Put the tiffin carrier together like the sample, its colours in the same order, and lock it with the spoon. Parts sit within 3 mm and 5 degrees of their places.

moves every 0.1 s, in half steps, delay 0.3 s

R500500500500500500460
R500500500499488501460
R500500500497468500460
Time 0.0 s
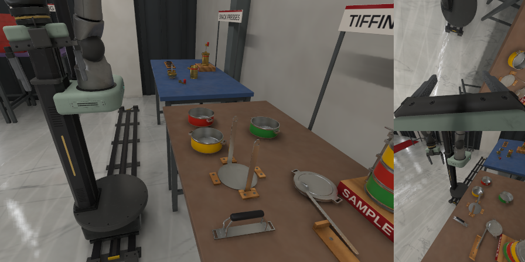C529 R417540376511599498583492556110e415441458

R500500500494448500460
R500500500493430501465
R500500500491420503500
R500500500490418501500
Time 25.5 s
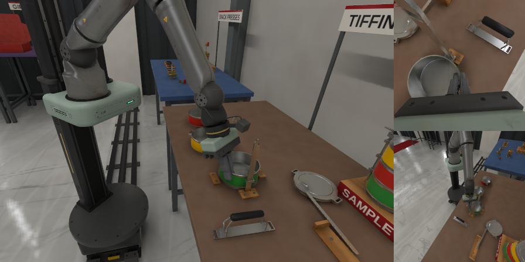C529 R528599363530592474434500425007e464475413

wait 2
R498492504
R492480507
R488464511
R484452521501498502507
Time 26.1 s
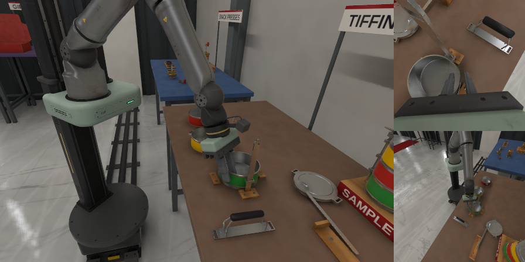C529 R527599363530592474434500425023e464475413

R478444538501492502500
R473446553501488502500
R469456571501482502500
R468472585499478503500
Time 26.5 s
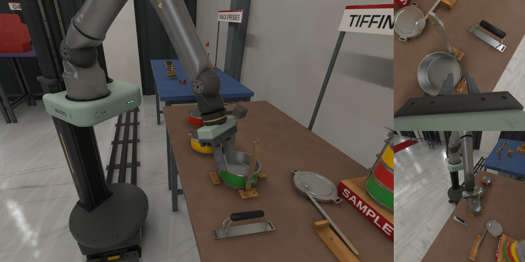C529 R524590366530592475436500424030e460469416

R465484596500476504500
R468492604502474503500
R469498603502474503500
R473500606502474503500
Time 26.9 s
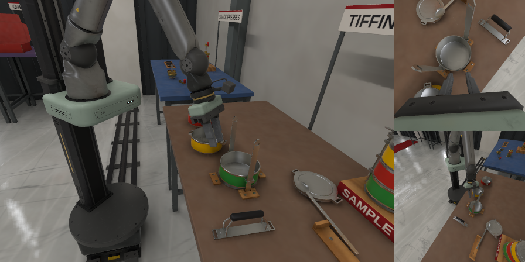C529 R517581387532593480450499414030e449456426

R476500606502476503500
R476500606501476502500
R479502607501476502500
R480504606502478503500
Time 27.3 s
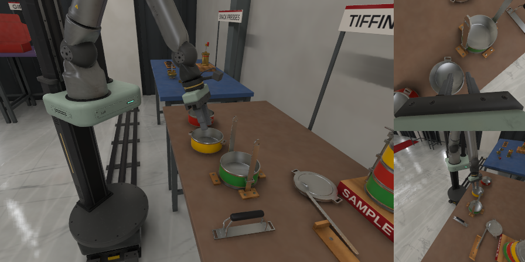C529 R511580407533594487465499406030e444451431

R482506605502478503500
R485508603501478502500
R487508590501482502500
R490508570501486502500
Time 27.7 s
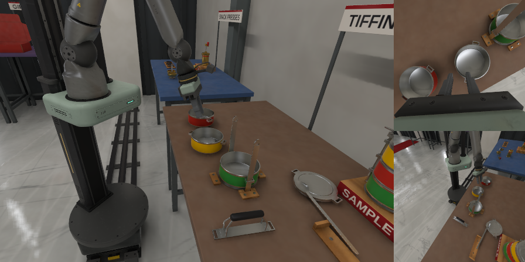C529 R506581431533594494483499402030e441448441

R494506545501490502500
R497504527
R500502512
hold
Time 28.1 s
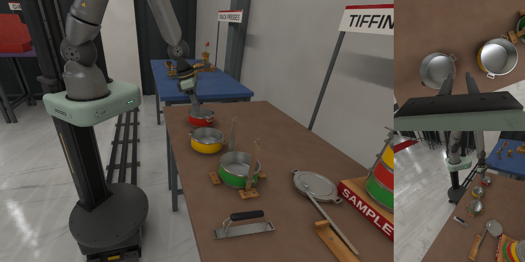C529 R504583449533595498496500400030e441447451

R500500500
hold
hold
hold
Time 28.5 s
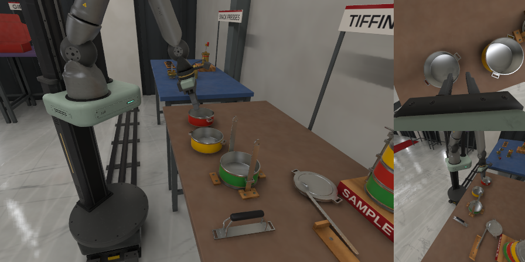C529 R504583451532595499497500400030e442448453

R504508500500498500500
R507518500
R512532500
R513544499
R516550500
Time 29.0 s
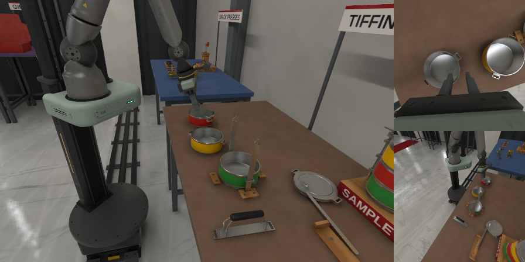C529 R504584451532595499497500400030e442448452

R516550500
R513540499
R509528499
R505514501
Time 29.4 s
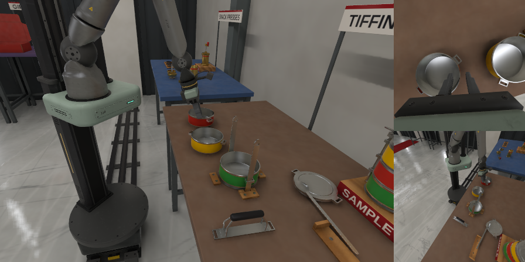C529 R508595451532595499498500400030e454456453

R503506501
hold
hold
R500500500500500500470
